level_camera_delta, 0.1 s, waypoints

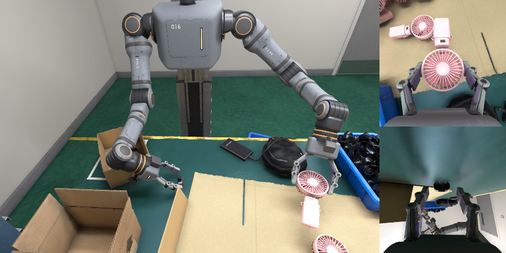R -83 627 481, 71 69 13, -15 -3 99, 65. L 344 557 385, -26 79 -55, -91 -1 42, 84. Camera 660, -3 62 78, 100 5 0

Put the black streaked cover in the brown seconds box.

R505510500500500500500 L500500500499501501490
